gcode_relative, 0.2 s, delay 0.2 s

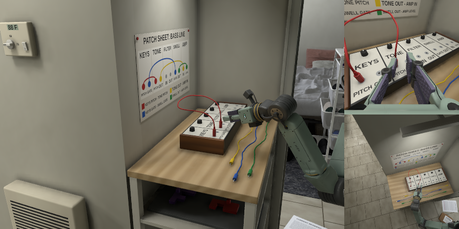R 510 392 104, 92 3 -38, 5 -100 5, 21. Base. Camera -280 1149 484, 80 -50 -32, -54 -84 -3

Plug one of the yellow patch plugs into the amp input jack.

G91 G1 X6.6 Y-31.5 Z12.5 A-1.7 B13.6 C2.2 S41.1
